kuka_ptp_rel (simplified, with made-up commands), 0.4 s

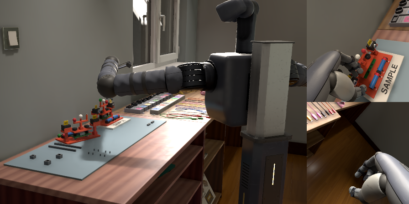R joints 64 66 -45 93 46 -91 49, 573 -499 211, -4 -8 -100, 81 -59 1, 13, tips 15 27 124, 15 66 126, 7 44 74, -10 40 66, -22 39 60. L joints 72 58 -61 83 64 -65 35, 660 376 173, 5 -12 -99, -99 -15 -3, 25, tips 15 -27 124, 24 -67 125, 6 -67 125, -10 -40 66, -22 -39 59. Torso joints 611. Base. Camera -1164 890 551, 90 -38 -21, -38 -92 2

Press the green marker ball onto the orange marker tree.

R: PTP_REL {A1 0.00, A2 -0.05, A3 -0.02, A4 -0.13, A5 -0.02, A6 0.06, A7 -0.05}
R: GRIP(12.0)
L: PTP_REL {A1 -4.88, A2 4.45, A3 0.06, A4 3.85, A5 -14.28, A6 -3.77, A7 27.50}
L: GRIP(25.4)
